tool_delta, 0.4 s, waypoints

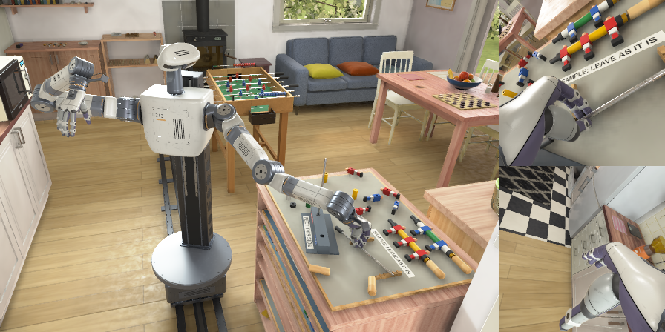R -630 576 1295, 0 100 0, -18 0 -98, 96, tips 15 -12 123, 21 106 124, 4 106 125, -13 107 122, -28 104 102. L 407 897 1028, 0 100 -2, -87 -1 -50, 3, tips 15 -38 124, 24 -56 126, 6 -56 125, -10 -40 60, -21 -40 54. Base. Camera 932, 1 49 87, 100 -2 0

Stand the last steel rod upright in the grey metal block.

L501500466500500500497t501487495i498507497m500506497r500499498l500499498 B500500500
